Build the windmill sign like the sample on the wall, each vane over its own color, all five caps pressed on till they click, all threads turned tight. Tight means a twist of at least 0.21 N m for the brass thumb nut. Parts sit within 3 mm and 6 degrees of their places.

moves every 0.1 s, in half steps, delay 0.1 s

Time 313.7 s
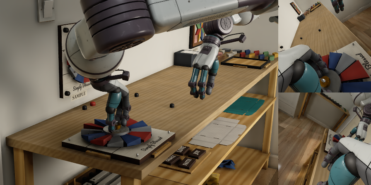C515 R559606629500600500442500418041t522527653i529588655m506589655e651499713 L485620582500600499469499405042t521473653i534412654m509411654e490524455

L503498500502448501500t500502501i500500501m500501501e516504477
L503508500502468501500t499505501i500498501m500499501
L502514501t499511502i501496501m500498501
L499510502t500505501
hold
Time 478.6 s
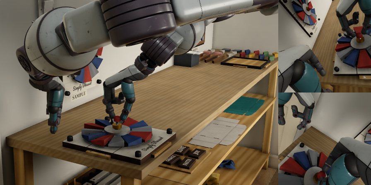C515 R485614582497600501411497546007t522538653i524576655m509554586e571533666 L442612556500600501504501400024t521473653i522412654m509445592e498519441

Rt500501500
R500504500i500499500
R500502500
hold
Rt500501500
hold
Rt500499500
Ri500501500
Rt500498500
Ri500502500
Rt500498500i500502500
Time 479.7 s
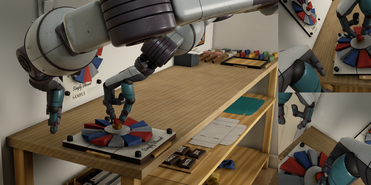C515 R485614582497600501411497546004t522540652i524574654m509554585e571532666 L442612556500600501504501400024t521473653i522412654m509445592e498519441

Rt500496500i499505500
Rt500497500i499505500
Rt500497500i499505500m500500502
Rm500499504
R500496500t500498501i500502501m500499504
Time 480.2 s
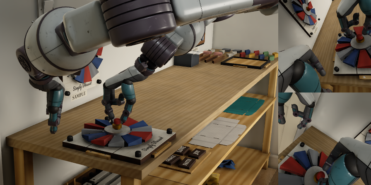C515 R485614582497600501411497546011t522536652i523580654m509554587e571532666 L442612556500600501504501400024t521473653i522412654m509445592e498519441

R500488497t500498501i500502500m500500504
R500486497i500501500
Rm499501502
Rm499501502
hold
Rm500500501
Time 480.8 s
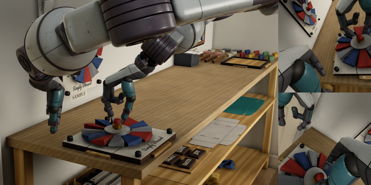C515 R485612582497600501411497546014t521534653i523582655m508554592e571531666 L442612556500600501504501400024t521473653i522412654m509445592e498519441

Rt500504500i500497500
Rt500505500i500496500
Rt500505500i500496500
Rt500504500i501496500
Rt500504500i501496500
Rt500504500i501496500
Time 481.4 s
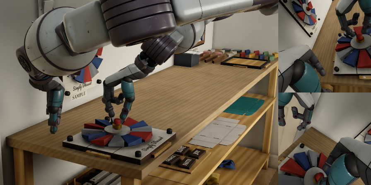C515 R485612582497600501411497546006t522539653i524578655m508554593e571531666 L442612556500600501504501400024t521473653i522412654m509445592e498519441

Rt500504500i500496500
Rt500504500i500496500
Rt500504500i500496500
Rt499505500i500496500
Rt499505500i500495500
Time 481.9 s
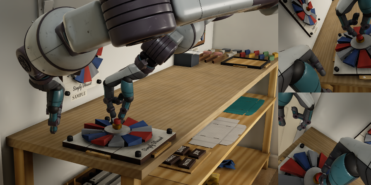C515 R485612582497600501411497546000t522545653i524572655m508554593e571531666 L442612556500600501504501400024t521473653i522412654m509445592e498519441

Rt500505500i501495500
R500504500t500501500i500497500
R500514500t501509497i501491497m500500499
R500522500t502520493i503481493m500500496
R500528500t504530487i506471486
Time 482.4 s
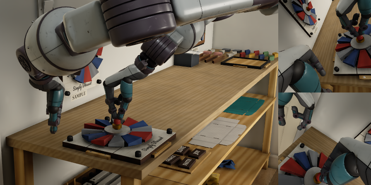C515 R485613582497600501411497546000t521550653i525567655m508554593e571532665 L442612556500600501504501400024t521473653i522412654m509445592e498519441

R500534500t504532486i506469485m500500496
R500540500501500498500t505530486i506470485m500500496e498516493
R500544500t505531486i506469485m500500496e496514492
Rm500500496
hold
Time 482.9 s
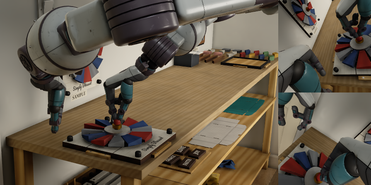C515 R485614582495600501411495546000t520552653i525566655m508554586e570532665 L443611556500600500504500400024t521473653i522412654m509445592e498519441

Rm500500496
hold
Rm500500496 L502490497t500503500i499496500
L520472490t500506500i499493500
Rm500501498 L541448483t500509500i499491500
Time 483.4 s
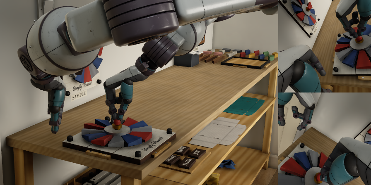C515 R485614582495600501411495546000t520552653i525566655m508555580e570532665 L443611555500600500504500400024t521473653i522411654m509445592e499519441

L560430475
L570418471
L574414469
L565424475i500499500
L550442481500500497500
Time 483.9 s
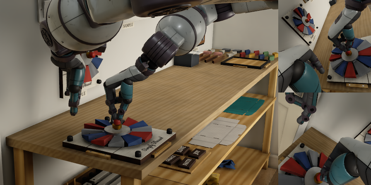C515 R485614582495600501411495546000t520552653i525566655m508555578e570532665 L459593549499600500504500400037t521482653i521403654m509445592e508504429

L529466489
L508486496
hold
L492504501
hold
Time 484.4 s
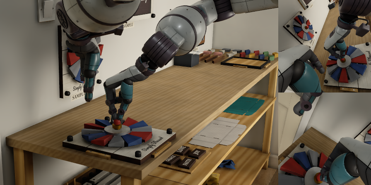C515 R485614582495600501411495546000t520552653i525566655m508555578e570532665 L468584546500600500504500400038t521482653i521402654m509445592e514496424

hold
hold
L489506501
L487506500
hold
L492504501
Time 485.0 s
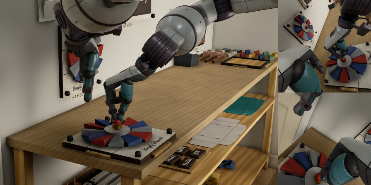C515 R485614582495600501411495546000t520552653i525566655m508555578e570532665 L467584546500600500504500400038t521482653i521402654m509445592e514497424

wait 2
R499526502
R502506501t505530486i506470485
R509472505t503515493i503484492m500500503e504480511
R524436508t501487500i498515501m500500507e510458523
R555410514498500499500t502473502i497526501m500499513e524444541
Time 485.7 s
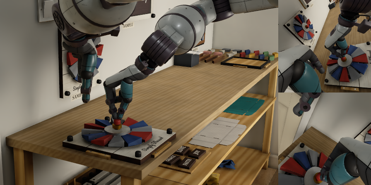C515 R486612582497600501411497546000t520552652i525565655m508555579e571531666 L466585546500600500504500400038t521482653i521402654m509445592e514497424

R584412522498500496500t501467502i497530501e537448554
R595420528i498521499e546452558
R590426527498500496500m500500502e546456555
R574440522498500496500t500496499m500500501e538462542
R556460516499500494500
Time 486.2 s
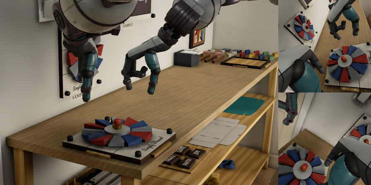C515 R504590588497600500411497546036t521519654i522597655m508554592e580518679 L466584546500600500504500400038t521482653i521402654m509445592e514496424

R528476509
hold
hold
hold
hold
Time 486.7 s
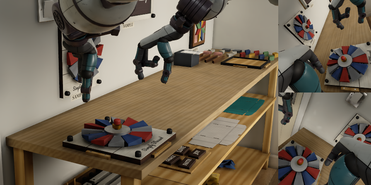C515 R512584590499600500411499546038t521518653i522598654m508554593e583515683 L466584546500600500504500400038t521482653i521402654m509445592e514497424

hold
hold
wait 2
R501504498
hold
hold
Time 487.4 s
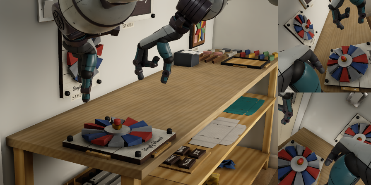C515 R512584590500600500411500546038t521518653i522598654m508554593e583515683 L466585546500600500504500400038t521482653i521402654m509445592e514497424

hold
hold
hold
hold
hold
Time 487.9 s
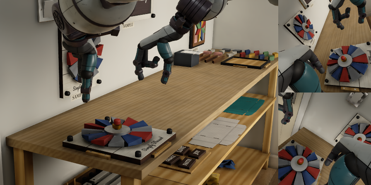C515 R512584590500600500411500546038t521518653i522598654m508554593e583515683 L466585546500600500504500400038t521482653i521402654m509445592e514497424

hold
hold
hold
hold
hold
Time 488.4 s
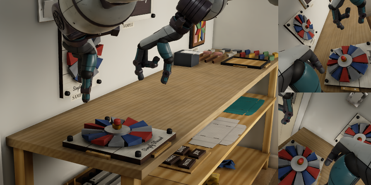C515 R512584590500600500411500546038t521518653i522598654m508554593e583515683 L466585546500600500504500400038t521482653i521402654m509445592e514497424

done
